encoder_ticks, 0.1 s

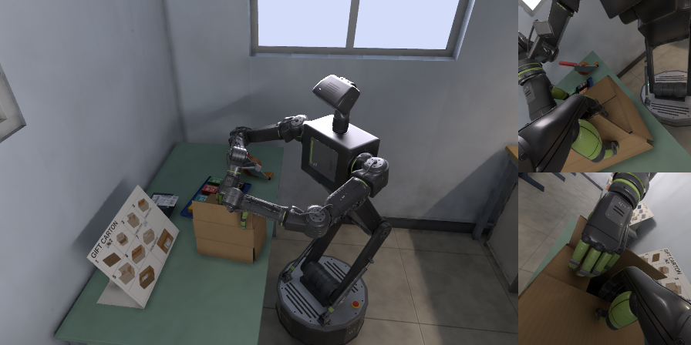R joints 60 51 -59 120 59 -74 31, 459 -143 205, -1 0 -100, 85 53 -1, 18, tips 13 28 124, 21 62 126, 4 61 125, -12 63 122, -28 65 109. L joints 78 10 -73 66 109 -91 -77, 461 -32 205, 2 0 -100, 68 73 2, 48, tips 18 -16 124, 21 -79 125, 4 -79 125, -13 -80 122, -27 -82 110. Torso joints 425. Base. Camera 981 902 1177, -44 -70 -57, -84 54 -1
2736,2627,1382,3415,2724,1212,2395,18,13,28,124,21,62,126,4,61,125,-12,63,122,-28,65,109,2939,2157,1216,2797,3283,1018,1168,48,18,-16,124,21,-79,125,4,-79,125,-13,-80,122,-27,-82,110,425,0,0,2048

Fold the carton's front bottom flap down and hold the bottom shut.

2717,2655,1390,3443,2718,1237,2402,0,20,49,119,21,62,126,4,64,126,-12,63,122,-28,65,109,2931,2155,1215,2803,3286,1025,1171,22,19,-40,120,21,-79,125,4,-78,125,-13,-80,122,-27,-82,110,425,0,0,2048
